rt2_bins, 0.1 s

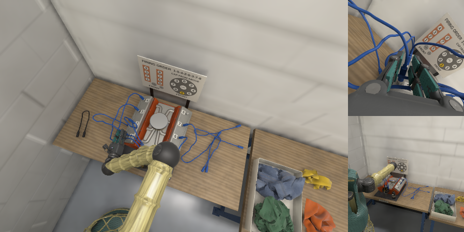R 771 -223 205, 95 -29 -11, -20 -86 48, 24. Base. Camera 387 -455 1303, 39 -11 -91, -13 -99 6

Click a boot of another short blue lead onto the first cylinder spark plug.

0 118 132 131 128 128 128 185 128 128 128
